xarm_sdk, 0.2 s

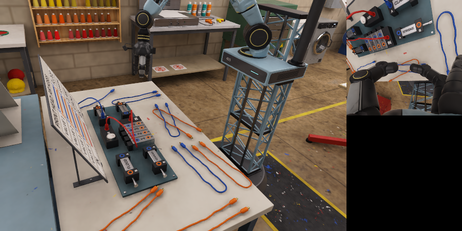R 682 -151 220, 17 28 -94, -37 -87 -33, 27, tips 0 -26 158, 30 125 157, 0 24 160, -30 125 157. Base. Camera 1157 930 746, -46 -71 -54, -87 49 8
arm.set_servo_cartesian([681.9, -151.0, 219.5, -160.8, -2.6, -23.9])
arm.set_gripper_position(148)
arm.move_thumb(0.0, -26.3, 157.6)
arm.move_index(30.3, 124.5, 157.2)
arm.move_middle(0.0, 23.6, 160.3)
arm.move_ring(-30.3, 124.9, 156.7)
base.move(0.0, 0.0, 0.0)

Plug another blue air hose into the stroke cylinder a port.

arm.set_servo_cartesian([639.7, -190.6, 183.1, -168.7, 2.9, -13.9])
arm.set_gripper_position(147)
arm.move_thumb(0.0, -26.8, 157.8)
arm.move_index(30.3, 124.7, 157.1)
arm.move_middle(0.0, 23.4, 160.1)
